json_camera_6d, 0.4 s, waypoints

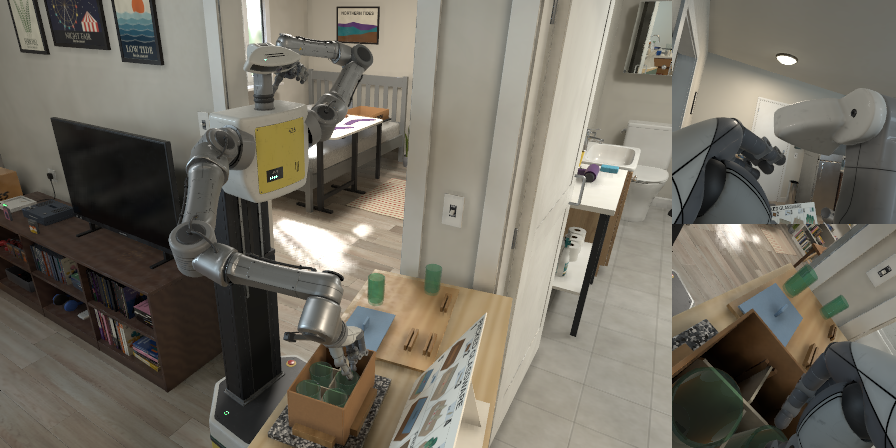R 37 349 1133, 23 93 30, 36 -37 86, 5, tips 16 35 134, 17 65 135, 7 48 73, -11 45 66. L -173 -463 1561, -22 79 -57, -75 24 61, 104, tips 9 10 133, 25 -112 135, 6 -113 135, -11 -113 131. Camera 904, 0 -91 -41
{"right": {"position": [0.037, 0.349, 1.133], "rotation": [-0.904, 0.093, 0.417, 0.358, -0.367, 0.858], "gripper": 0.005, "thumb": [0.016, 0.035, 0.134], "index": [0.017, 0.065, 0.135], "middle": [0.007, 0.048, 0.073], "ring": [-0.011, 0.045, 0.066]}, "left": {"position": [-0.173, -0.463, 1.561], "rotation": [-0.620, -0.563, -0.546, -0.754, 0.236, 0.613], "gripper": 0.104, "thumb": [0.009, 0.010, 0.133], "index": [0.025, -0.112, 0.135], "middle": [0.006, -0.113, 0.135], "ring": [-0.011, -0.113, 0.131]}}

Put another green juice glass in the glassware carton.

{"right": {"position": [0.046, 0.312, 1.135], "rotation": [-0.895, 0.088, 0.438, 0.376, -0.381, 0.845], "gripper": 0.005, "thumb": [0.016, 0.035, 0.134], "index": [0.017, 0.067, 0.135], "middle": [0.007, 0.047, 0.077], "ring": [-0.011, 0.044, 0.071]}, "left": {"position": [-0.173, -0.463, 1.561], "rotation": [-0.620, -0.563, -0.546, -0.754, 0.236, 0.613], "gripper": 0.104, "thumb": [0.009, 0.010, 0.133], "index": [0.025, -0.112, 0.135], "middle": [0.006, -0.113, 0.135], "ring": [-0.011, -0.113, 0.131]}}
